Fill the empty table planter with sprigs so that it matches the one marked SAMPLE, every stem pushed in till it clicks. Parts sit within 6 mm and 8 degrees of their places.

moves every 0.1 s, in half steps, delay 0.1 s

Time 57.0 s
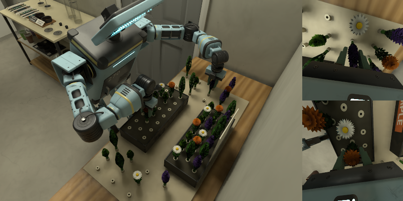C548 R494714417500600500579500439041e439668364 L596726483500600500579500439032e564674553

R500520500 L497446500e501472502
R500514500 L487452490
R500512500500500500510 L472466474
R502510499 L451476452
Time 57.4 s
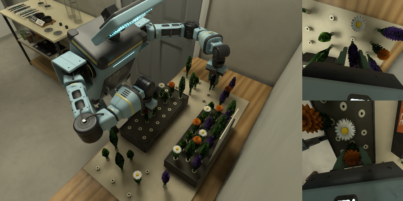C548 R494717417501600500579500439041e438669364 L595716482500600500579500439032e565669553

R502506499 L430478438
R500492500 L418476429
R498488501 L414480427e503488445
R500488500 L414484427e500486442
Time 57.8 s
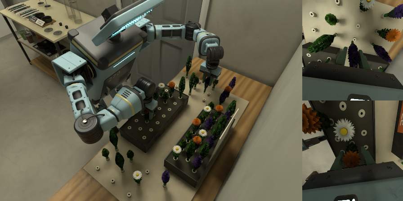C548 R494717417500600500579500439051e439670364 L581711470500600500579500439032e566668545

R500484497 L415486429
R499462496 L417484428
R493446490e490464497 L415488429
R483436475 L414488430
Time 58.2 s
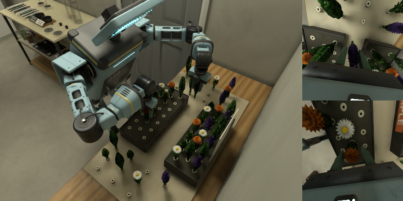C548 R494713416500600500579500439051e438668363 L563708455500600500579500439032e565666531

R473438458 L412490431
R460452435 L410492433e476488420
R454466414500500500509 L409492434e472486421
R454490401 L407490435e467488422
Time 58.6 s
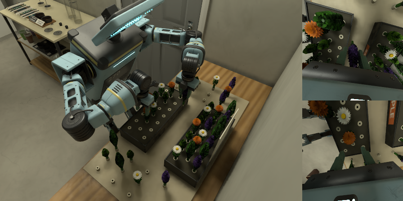C548 R488700408501600500579500439051e429661361 L544706440500600500579500439032e561664514

R459510398 L408492437e462492421
R462524398 L410494436e456490423
R465534398 L411496437
R466538397 L419500444
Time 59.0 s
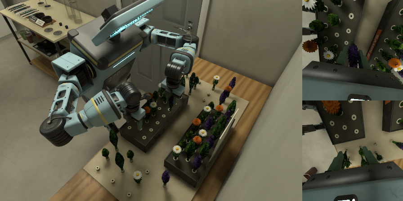C548 R479701386500600500579500439060e410663357 L524704426500600501579500439032e553662496

R466538400 L433506453
R461540404500500500500 L454512467
R456546410 L475514481
R458550429 L490510493
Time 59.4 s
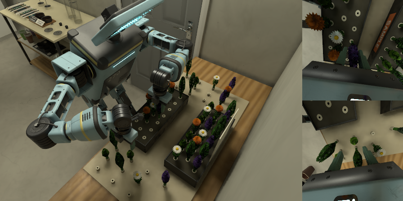C548 R471709364500600500579500439060e396668357 L509705416500600501579501439032e544662484

R465552448 L496504498499500498500
R479546473
R491534489
R498518497 L503500500
